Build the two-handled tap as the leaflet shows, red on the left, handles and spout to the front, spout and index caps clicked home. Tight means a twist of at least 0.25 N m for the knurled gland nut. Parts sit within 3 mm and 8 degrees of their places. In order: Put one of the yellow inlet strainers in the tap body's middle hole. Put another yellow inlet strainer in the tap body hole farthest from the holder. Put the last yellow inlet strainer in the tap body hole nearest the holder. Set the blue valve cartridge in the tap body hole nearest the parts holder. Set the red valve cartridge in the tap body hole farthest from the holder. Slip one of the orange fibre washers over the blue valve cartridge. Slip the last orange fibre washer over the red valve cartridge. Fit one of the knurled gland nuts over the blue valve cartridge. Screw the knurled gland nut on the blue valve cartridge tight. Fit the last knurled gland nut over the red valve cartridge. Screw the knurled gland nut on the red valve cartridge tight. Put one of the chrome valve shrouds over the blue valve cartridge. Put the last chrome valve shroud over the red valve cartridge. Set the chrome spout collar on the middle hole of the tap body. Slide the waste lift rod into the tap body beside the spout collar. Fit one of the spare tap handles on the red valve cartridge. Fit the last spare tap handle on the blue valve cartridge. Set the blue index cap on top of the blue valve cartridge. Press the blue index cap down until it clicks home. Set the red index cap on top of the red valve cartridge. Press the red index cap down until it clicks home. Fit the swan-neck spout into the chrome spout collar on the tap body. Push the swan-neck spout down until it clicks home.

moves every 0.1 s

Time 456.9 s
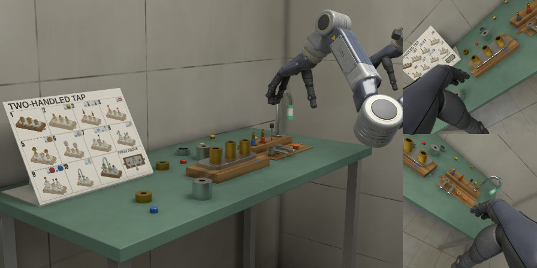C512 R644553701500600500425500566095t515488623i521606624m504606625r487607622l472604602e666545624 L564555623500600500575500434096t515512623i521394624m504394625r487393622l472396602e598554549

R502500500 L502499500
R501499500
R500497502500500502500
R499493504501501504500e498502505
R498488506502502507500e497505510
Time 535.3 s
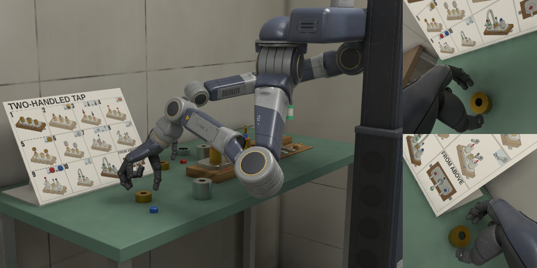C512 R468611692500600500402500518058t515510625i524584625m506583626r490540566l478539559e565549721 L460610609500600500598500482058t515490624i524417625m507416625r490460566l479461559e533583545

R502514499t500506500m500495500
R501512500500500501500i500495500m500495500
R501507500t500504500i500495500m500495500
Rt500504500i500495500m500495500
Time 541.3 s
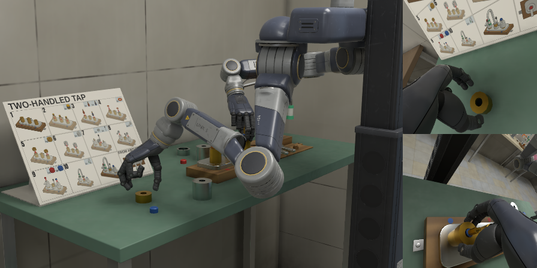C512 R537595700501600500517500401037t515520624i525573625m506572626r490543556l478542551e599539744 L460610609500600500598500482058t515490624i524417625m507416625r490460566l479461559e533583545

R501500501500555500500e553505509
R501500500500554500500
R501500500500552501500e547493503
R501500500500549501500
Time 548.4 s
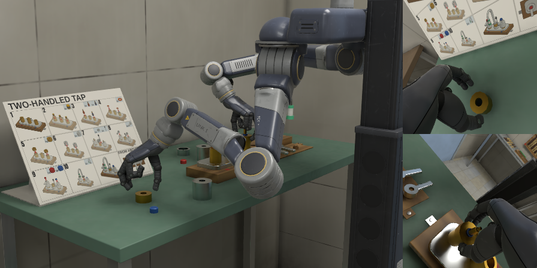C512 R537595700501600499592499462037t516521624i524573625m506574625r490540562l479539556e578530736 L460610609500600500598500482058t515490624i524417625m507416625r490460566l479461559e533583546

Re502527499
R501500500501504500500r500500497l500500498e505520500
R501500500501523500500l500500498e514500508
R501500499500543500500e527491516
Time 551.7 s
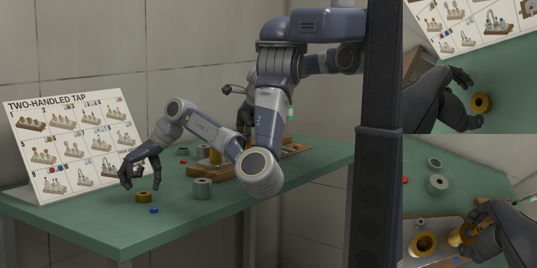C512 R537595700500600500480500598040t515518624i524573625m505574625r490543556l478542551e584540738 L460610609500600500598500482058t515490624i524417625m507416625r490460566l479461559e533583546

Rt499497500i500503500m500503500
Rt499497500i500504500m500504500
Ri500503500m500503500
Rt500498500i500501500m500501500r500499501l500499501
R501499499500497500500t501500500m501500500r500500503e500494501
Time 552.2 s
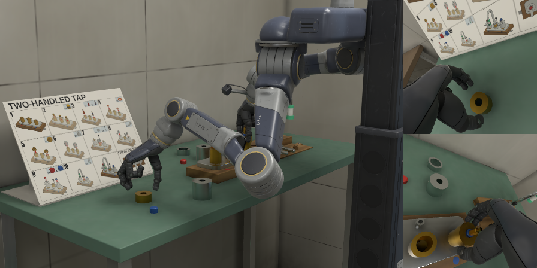C512 R537595700500600500480501598047t514515624i524577625m505578625r490543556l478542551e584540738 L460610609500600500598500482058t515490624i524417625m507416625r490460566l479461559e533583546

R501499500500479500500r500498506l501498505e512474509
R501500500500458501500t500501500r500499503l501499504e533462519
R502500500499449501500t500501500r500497504l501498504e553475521
R503499500499447500500r500498504l500499505
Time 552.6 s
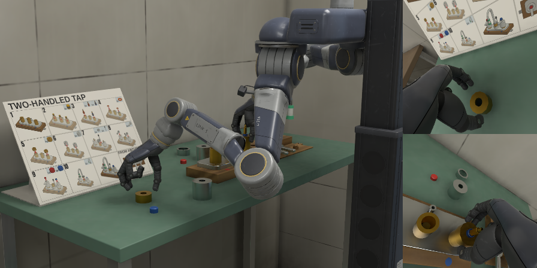C512 R537595700501600499434501575046t515515624i524577625m506578625r490541561l479540555e597529744 L460610609500600500598500482058t515490624i524417625m507416625r490460566l479461559e533583546

R502499500500447500500e562477512
R501499500500448501500
R501499499499457501500r500501501e537469499
R500499500499467501500r500501501
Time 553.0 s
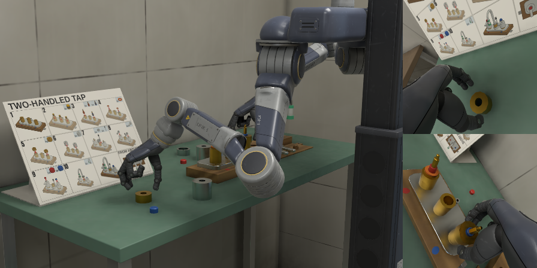C512 R537595700502600500401502510046t515516624i524577625m506578625r490539565l478539559e619518747 L460609609500600500598500482058t515490624i524417625m507416625r490460566l479461559e533583546

R500499500499473501500e510477496
R500499500499475501500e507488497
R501499501500475501500e506501499
R500499501500476501500e509518503
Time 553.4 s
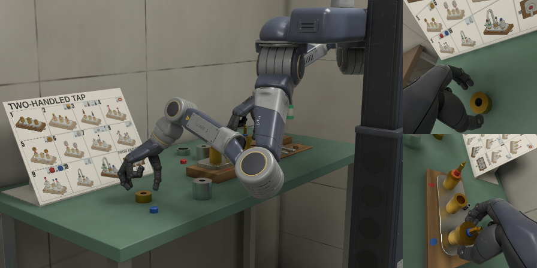C512 R537595700501600500404501471046t515516624i524577625m506578625r490540566l478539560e622512746 L460610609500600500598500482058t515490624i524417625m507416625r490460566l479461559e533583546

R500499499500476501500e511535505
R502500499500476500500e510546504
R502499499500473500500e502550501
R501499500500464500500e491550499
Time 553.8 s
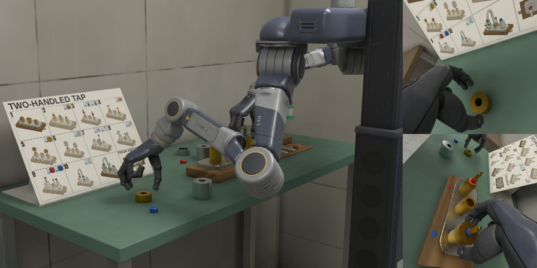C512 R537595700501600500422500437046t515516624i524577625m506578625r490540566l478539560e626530748 L460609609500600500598500482058t515490624i524417625m507416625r490460566l479461559e533583546

R501500499500455500500
R501500499500449500500
R500500499500447500500e453505497
R501500499500446500500
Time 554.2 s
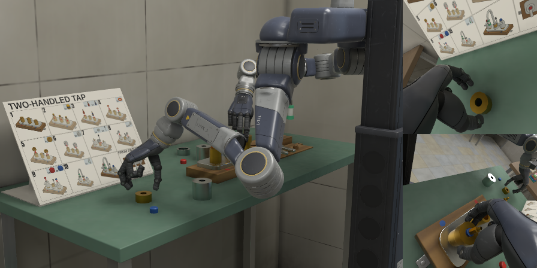C512 R537595700501600499485499401046t515516624i524577625m506578625r490540566l478539560e611540746 L460610609500600500598500482058t515490624i524417625m507416625r490460566l479461559e533583546

R501499500501446501500e447489491
R501500500500446501500e447484487
R501500500500446500500
R501500500501446500500e455485481
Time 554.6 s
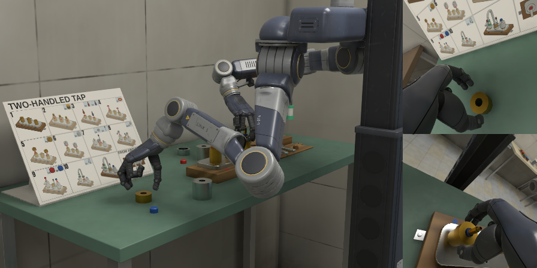C512 R537595700500600499563499422046t515516624i524577625m506578625r490540566l478539560e589536741 L460609609500600500598500482058t515490624i524417625m507416625r490460566l479461559e533583546

R501500500501449500500e460471481
R501499500500467500500
R502499500500488500500
R502500501
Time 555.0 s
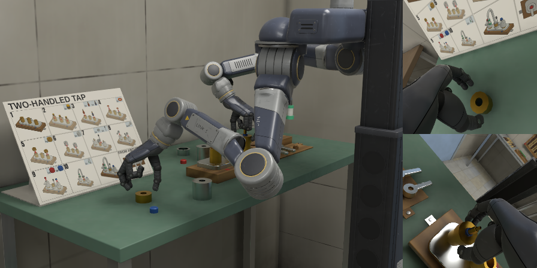C512 R537595700501600499593499462046t515516624i524577625m506578625r490540566l478539560e578529735 L460610609500600500598500482058t515490624i524417625m507416625r490460566l479461559e533583546

Rt500504500i500497500m500497500
Rt500505500i500495500m500495500
Rt500505500m500495500
Rt500500499i499500500m500498500
